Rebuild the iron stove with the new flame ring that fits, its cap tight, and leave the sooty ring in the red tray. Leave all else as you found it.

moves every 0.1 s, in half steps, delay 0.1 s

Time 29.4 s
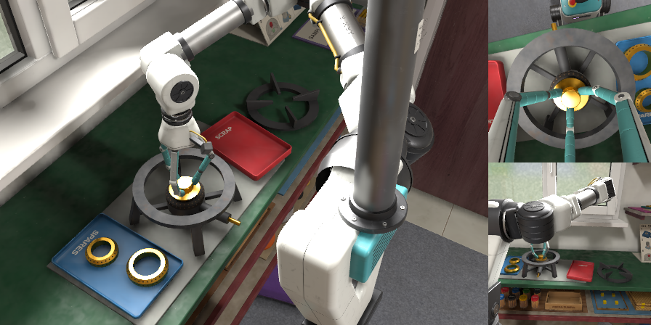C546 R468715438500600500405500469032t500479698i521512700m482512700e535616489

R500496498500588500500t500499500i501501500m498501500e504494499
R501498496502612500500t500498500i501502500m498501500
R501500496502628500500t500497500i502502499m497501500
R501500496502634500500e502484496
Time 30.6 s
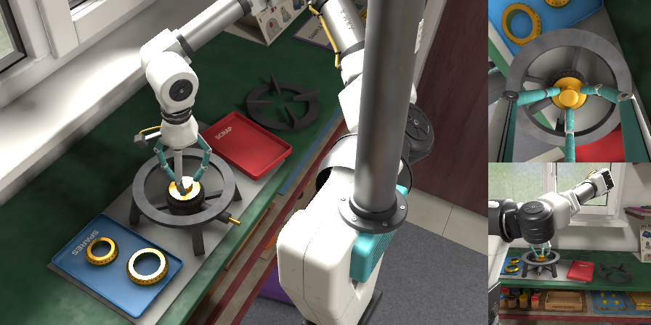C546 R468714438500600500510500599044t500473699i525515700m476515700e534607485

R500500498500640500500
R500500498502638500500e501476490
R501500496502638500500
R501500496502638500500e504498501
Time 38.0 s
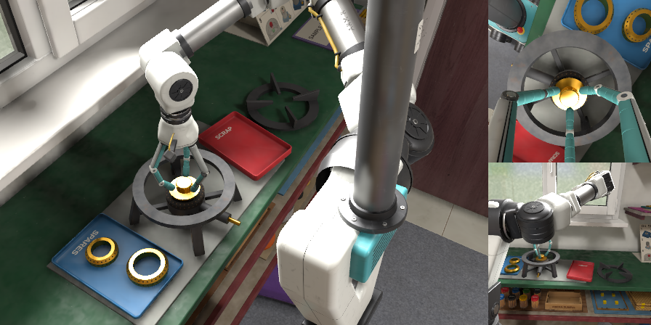C546 R468714438500600500418500557042t500473699i523514699m477514700e534609486

R500502498500638500500
R500502498502638500500
R500500498502638500500e501476490
R500500498502640500500
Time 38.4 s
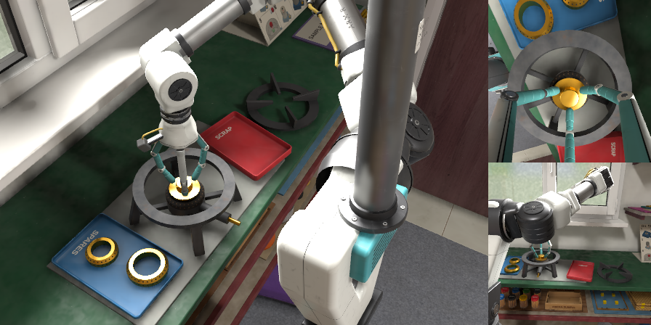C546 R468714438500600500492500600044t500472699i524514699m476514700e533605484

R500500498500640500500
R500500498500638500500e506492499
R501500496502638500500e506500503
R500502498502638500500
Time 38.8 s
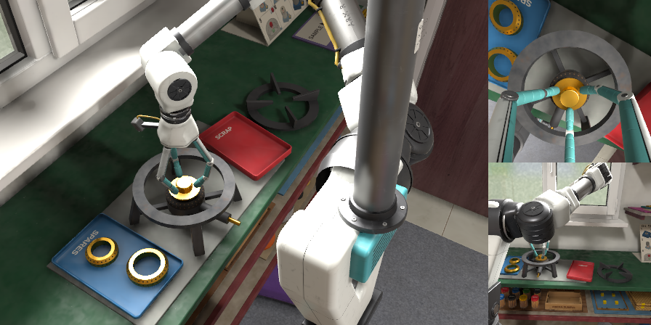C546 R468714438501600500565500576044t500472699i524514699m476514700e533601482

R500502498502638500500e503508504
R501500496502638500500e505504505
R502502496502640500500e507506507
R500502498502640500500e507506507
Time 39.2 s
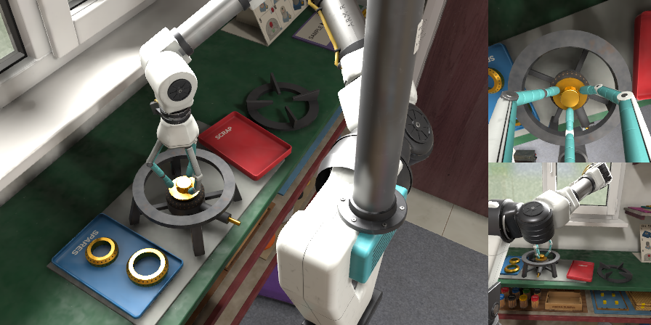C546 R468714438501600500598499517044t500472699i524514699m476514700e533602482

R500502498500640500500
R500500498500638500500e504500501
R500500498500638500500e506502503
R501500496502638500500e504496501
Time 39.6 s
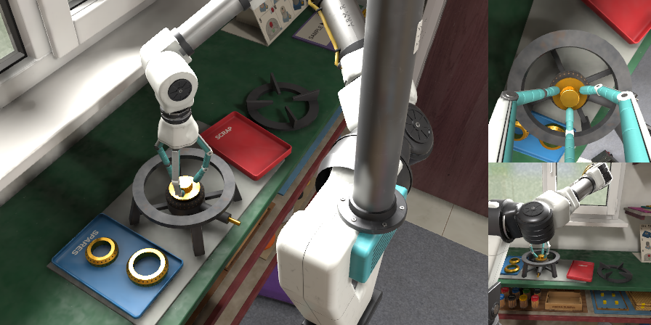C546 R468714438500600500575500434044t500472699i524514699m476514700e533602482

R500502498502638500500e503508504
R500502498502638500500e505504505
R500502498500638500500
R500504498500640500500e501482492
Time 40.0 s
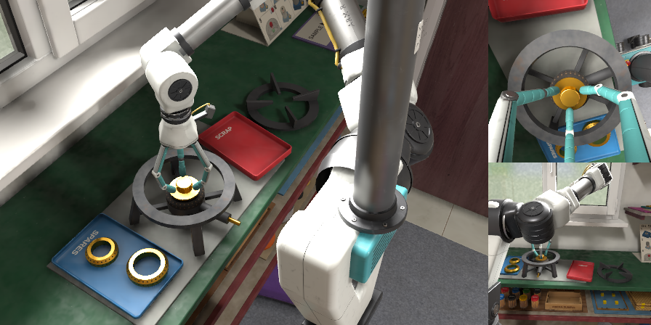C546 R468714438500600500507500400044t500472699i524514699m476514700e533602482

R501504496500640500500e498478488
R501504496502616500500
R501502496500574500500
hold
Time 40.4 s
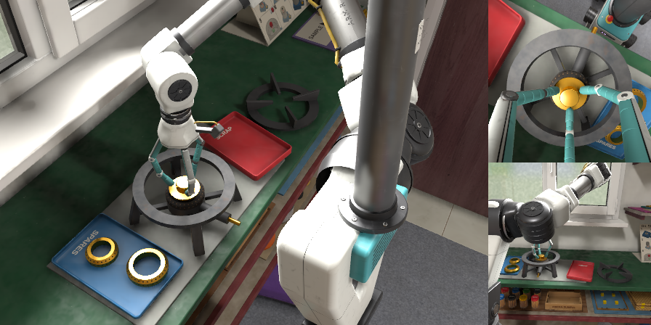C546 R468714438500600500436500423044t500472699i524514699m476514700e532598480

hold
hold
hold
R500502498502498500500t500502500i498499500m503498500
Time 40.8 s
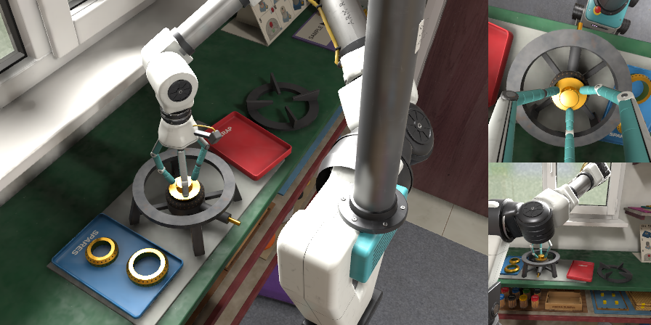C546 R468714438500600500425500434044t500472699i524514699m476514700e532597480

R502502498502494500500t500504500i496498500m504497500
R502502498500492500500i496498500m504497500
R500500498500488500500t500504500i496498500m505497500
R500500498500484500500t500504500i496498500m505498500
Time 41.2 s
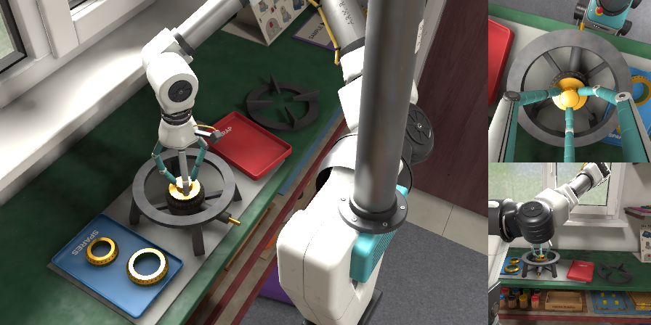C546 R468714438500600500427500431036t500476699i521512699m479512700e532597480

R500500498500470500500t500499500i500499500m501500500
R500502498500436500500t500506498i491494497m509495497e508524515
R500502498500400500500t500514496i482489493m519490493
R500502498500374500500t500519494i475485490m526487490e511534522
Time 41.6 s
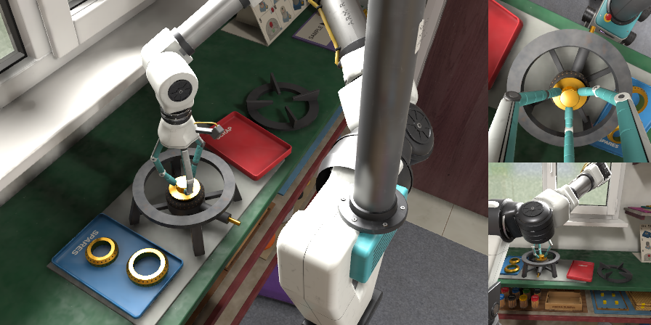C546 R468714438500600500445500416033t500477699i520512699m480510700e532599480

R501500496500362500500
R501500496500358500500i476484490e510534519
R501500496500356500500
R502500498500356500500m525488490e510534517
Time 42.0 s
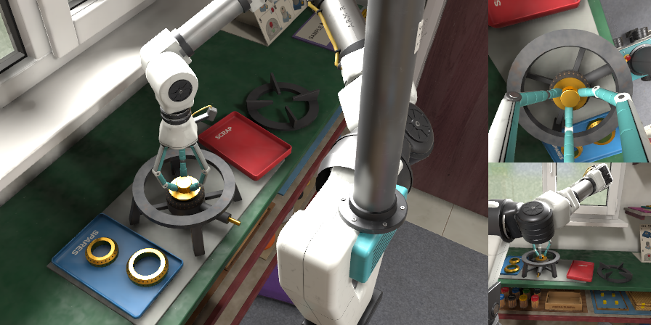C546 R468714438500600500519500402031t500479698i519512699m481509699e533604483

R502500498500356500500
R502500498500356500500e508528513
R502500498500356500500
R502500498500356500500e507526511
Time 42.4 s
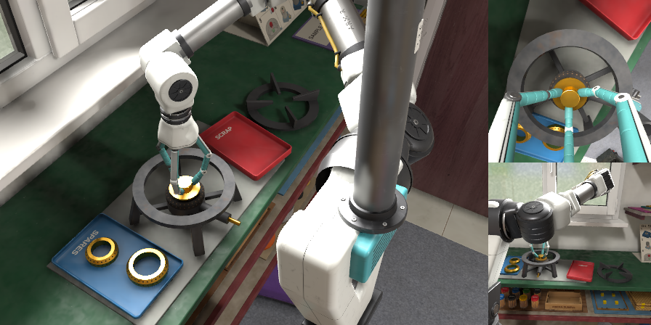C546 R468714438500600500584500446031t500479698i518512699m481509699e534608486

R500500498500356500500i478484491m526489490
R500500498500356500500e510524513
R500500498500356500500
R500500498500356500500e510524513
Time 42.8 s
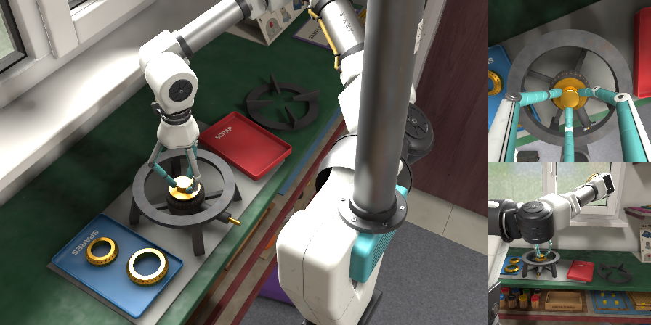C546 R468714438501600500597499525031t500479698i519512699m481509699e534612487

R500500500500356500500e507506505
R500500500500356500500i477483491m527490490
R500500500500354500500
R500500498500354500500
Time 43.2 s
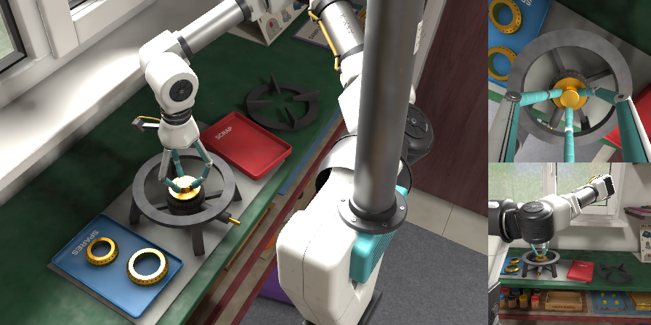C546 R468714438501600500557499582031t500478698i519512699m481509699e535614488

R498500498498356500500
R498500498498356500500e504498501
R498500498498356500500
R498500498500356500500
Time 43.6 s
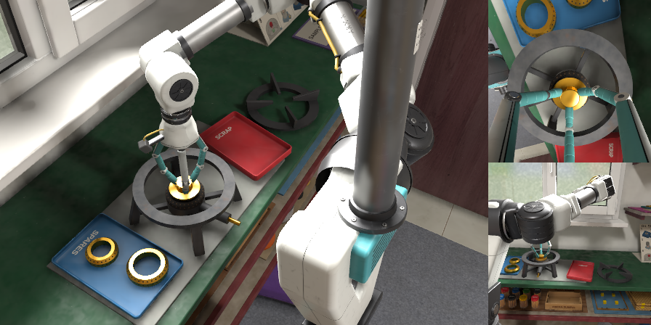C546 R468714438501600500469500595031t500478698i519511699m482510699e535614488

R498500498500356500500
R498500498500356500500
R499500496498356500500e506494501
R499500496498356500500i476485490
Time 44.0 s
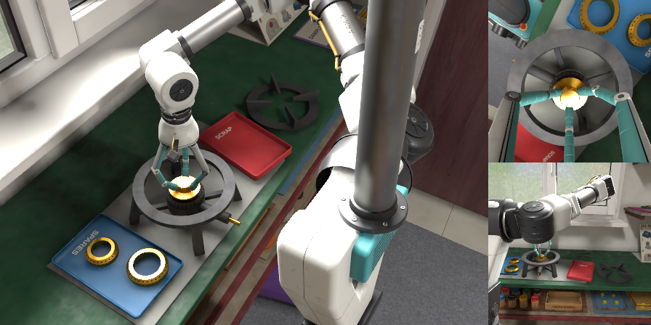C546 R468714438500600500410500543031t500478698i519511699m482510699e535614488

R501500496500362500500
R501500496500400500500
R501500496500444500500
Rt500511497i484489494m518494494
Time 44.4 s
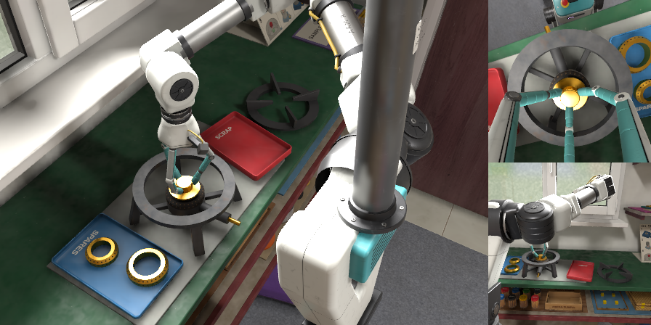C546 R468714438500600500403500475031t500479698i519512699m482510699e535614488

hold
Ri483489494
hold
R501500496500502500500t500506498i491494497m509497497
R501500496500508500500t500501500i500500501m501500500
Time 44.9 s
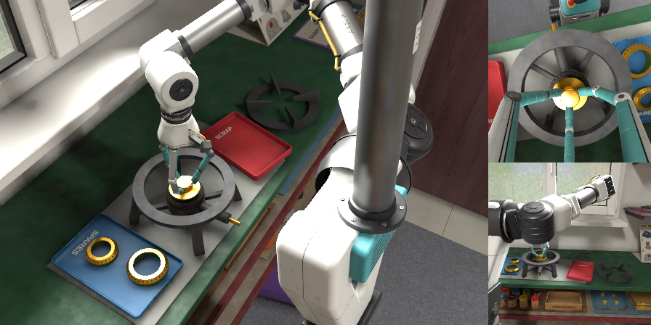C546 R468714438500600500405500470031t500478698i519512699m481510699e535614488

R501498496500528500500t500499500i501500500m499500500e506504503
R501496496502558500500t500499500i501501500m499501500
R501498496502590500500t500498500i502501500m499501500
R500500498502618500500t500498500i502502500m498501500e502488496
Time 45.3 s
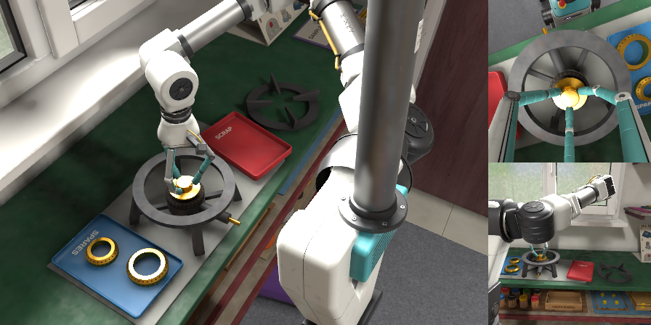C546 R468714438500600500401500489036t500476699i521512700m479512700e535614488

R500500498500634500500t500498500
R500500498500642500500m498501500
R500500498500646500500i501500500m498501500e503478492
R500500498502648500500t500499501m498501500
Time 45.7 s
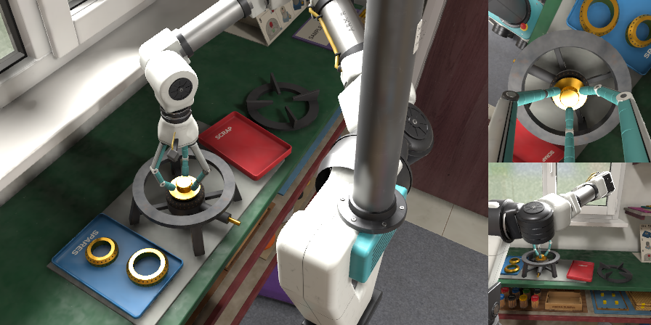C546 R468714438500600500420500560040t500474699i523514700m477513700e534611487

R502502498502648500500t500498501e501480492
R500500498502648500500
R501502496500648500500
R500500498500648500500e503476490
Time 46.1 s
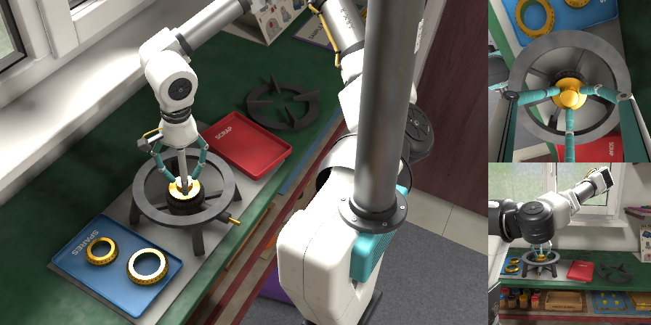C546 R468713438501600500491500600043t500472700i524514700m476514700e534606485

R500500498502648500500
R500502498502646500500e503484494
R501500496502646500500e504498501
R500502498502648500500
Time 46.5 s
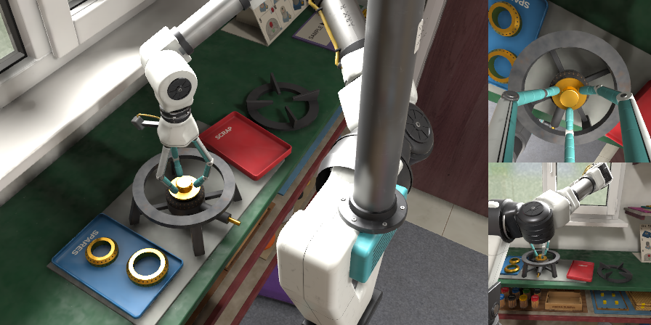C546 R468713438501600500568499574043t500472700i524514700m476514700e533602482

R500502498502648500500e505504505
R500500498502648500500e506500503
R501500496502648500500e506500503
R502500498502648500500e507504505
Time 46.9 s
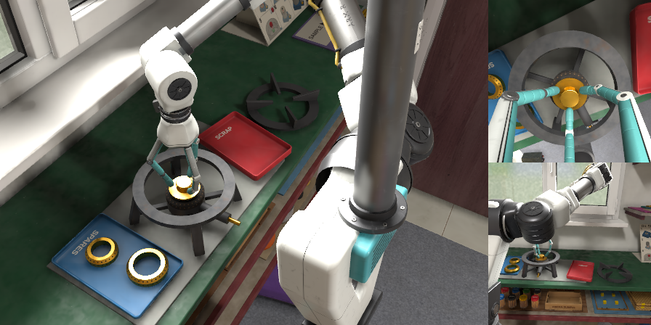C546 R468713438501600500600499499043t500472700i524514700m476514700e533602482

R501502496502646500500e506498503
R500502498502646500500e505504505
R500502498500648500500e505506505
R500500498500648500500
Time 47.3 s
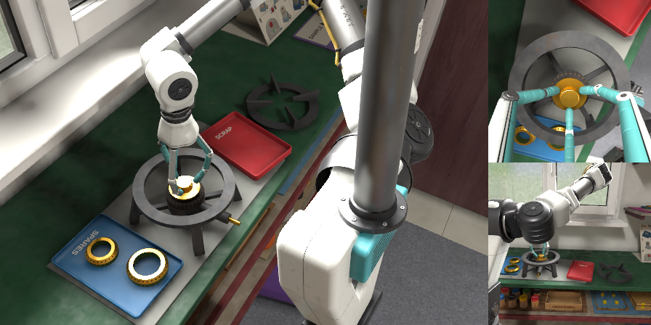C546 R468714438500600500566500425043t500472700i524514700m476514700e533602482

R500502498500648500500e506502503
R501502496502648500500e504502502
R501504496502648500500
R500504498502648500500e499484492
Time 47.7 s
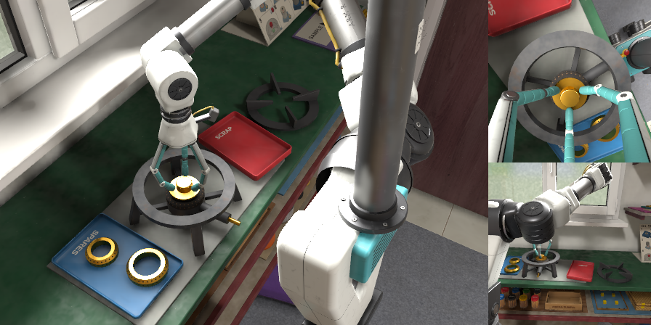C546 R468714438500600500489500401043t500472700i524514700m476514700e533601482

R500502498502622500500
R501502496500578500500
hold
R500502498
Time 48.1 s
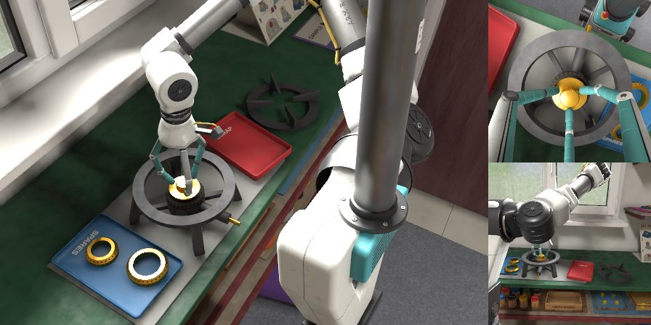C546 R468714438500600500432500426043t500472700i524514700m476514700e532598480

hold
hold
R500500498500498500500t500503500i497498500m503498500
R500500498500496500500t500506500i495497500m505497500
R500500498500492500500m505497500
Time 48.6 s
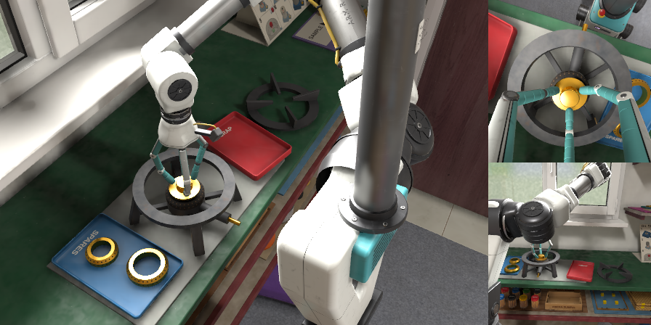C546 R468714438500600500430500428042t500473700i523513700m476513700e532598480

R500502498500490500500t500506500i495497500m505497500
R500502498502482500500t500501499i498499499m502500499
R500502498502470500500t500508497i489494496m510495496
R501502496500436500500t500515495i480488493m519490493e506522513
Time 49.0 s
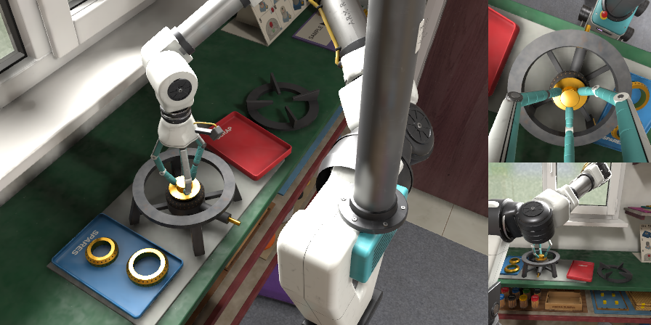C546 R468714438500600500434500425034t500477700i520512700m480511700e532599480

R501500496500402500500t500520493i474483489m526486490
R500500498500376500500t500517495i479485492m522489492
R500500498500364500500t500513496i483487493m518492494e512532520
R500500498500360500500
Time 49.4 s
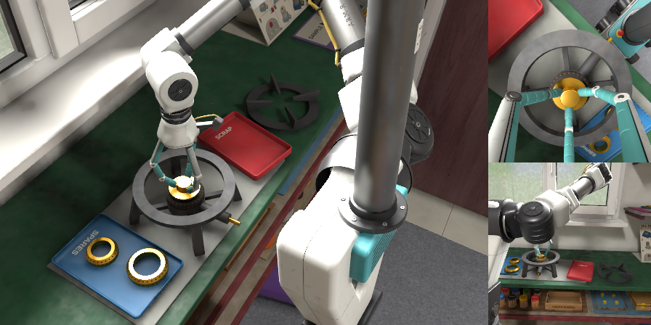C546 R468714438500600500475500403031t500479699i519512699m481510699e533602482

R502500498500358500500m518492494e510534517
R502500498500358500500t500513497
R502500498500358500500e510530515
R502500498500358500500t500515496i481485492m522491493
